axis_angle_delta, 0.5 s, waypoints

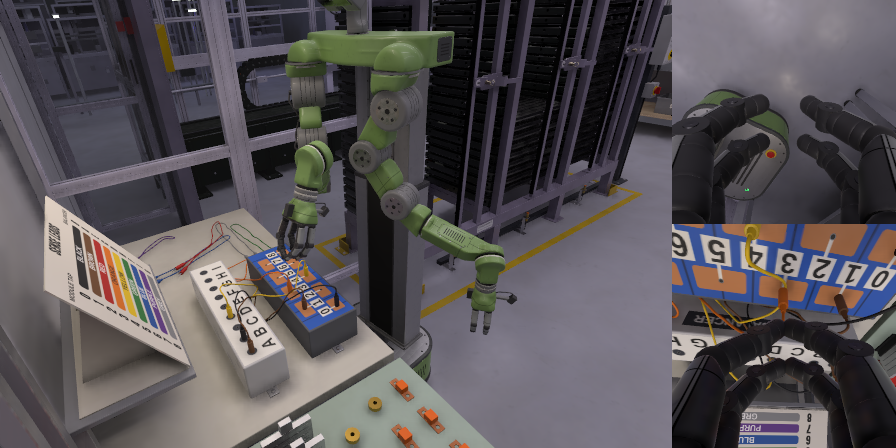R 469 186 1023, 42 3 -91, -5 100 0, 0, tips 18 -5 147, 18 6 147, -18 6 147, -18 -5 145. L 4 490 669, 0 1 -100, 89 47 0, 24, tips 18 20 146, 18 -20 147, -18 -20 147, -18 20 147. Base. Camera 926 927 1586, -56 -67 -49, -75 66 -6

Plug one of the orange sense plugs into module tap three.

right position: -0.1 -0.4 -0.2; rotation: -0.02 0.02 1.00 6.7; gripper: 1.1; thumb: 0.0 -1.2 0.0; index: 0.0 1.1 -0.1; middle: 0.0 1.1 0.0; ring: 0.0 -1.2 0.1
left position: 0.0 0.0 0.0; gripper: 2.3; index: 0.0 0.0 0.0; middle: 0.0 0.0 0.0; ring: 0.0 0.0 0.0
base: 0.0 0.0 0.0
